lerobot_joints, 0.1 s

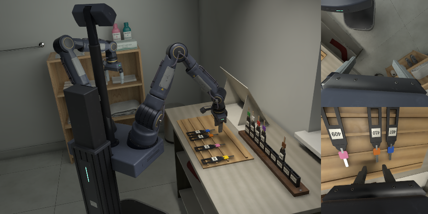R joints -8 32 -62 109 45 42 -34, 385 -432 80, 22 11 -97, 68 70 23, 45. L joints -2 0 3 107 -21 75 10, 357 266 272, 0 0 -100, 0 100 0, 110. Torso joints 505. Base. Camera -1050 -1055 955, 74 52 -43, 54 -84 -8
{"right_j1.pos": -7.9, "right_j2.pos": 32.4, "right_j3.pos": -62.5, "right_j4.pos": 109.4, "right_j5.pos": 44.6, "right_j6.pos": 42.3, "right_j7.pos": -34.0, "right_grip.pos": 41, "left_j1.pos": -1.5, "left_j2.pos": -0.3, "left_j3.pos": 2.5, "left_j4.pos": 107.3, "left_j5.pos": -20.7, "left_j6.pos": 75.5, "left_j7.pos": 9.8, "left_grip.pos": 100, "t1.pos": 505.2, "forward.pos": 0.0, "left.pos": 0.0, "turn_left.pos": 0.0}

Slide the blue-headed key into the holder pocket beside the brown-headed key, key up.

{"right_j1.pos": -12.6, "right_j2.pos": 44.1, "right_j3.pos": -64.2, "right_j4.pos": 101.3, "right_j5.pos": 38.1, "right_j6.pos": 61.6, "right_j7.pos": -16.5, "right_grip.pos": 41, "left_j1.pos": -1.6, "left_j2.pos": -0.3, "left_j3.pos": 2.5, "left_j4.pos": 107.2, "left_j5.pos": -20.6, "left_j6.pos": 75.6, "left_j7.pos": 9.7, "left_grip.pos": 100, "t1.pos": 504.8, "forward.pos": -0.1, "left.pos": -0.1, "turn_left.pos": 0.0}
